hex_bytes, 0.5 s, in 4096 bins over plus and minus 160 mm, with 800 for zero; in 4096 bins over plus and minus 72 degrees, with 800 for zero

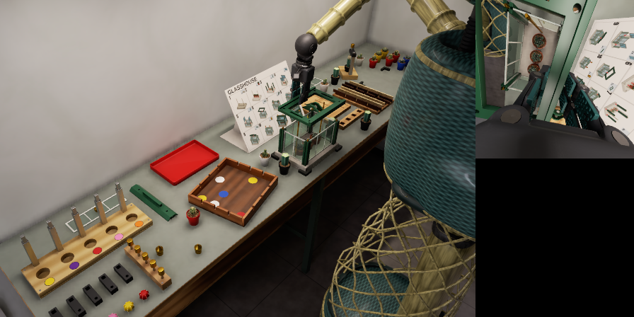R 258 873 1526, -2 100 1, -71 -2 70, 29. Base. Camera 1134, 0 62 79, 100 0 0

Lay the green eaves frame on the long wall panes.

7EE7F2B308087F17F1FFF800800800
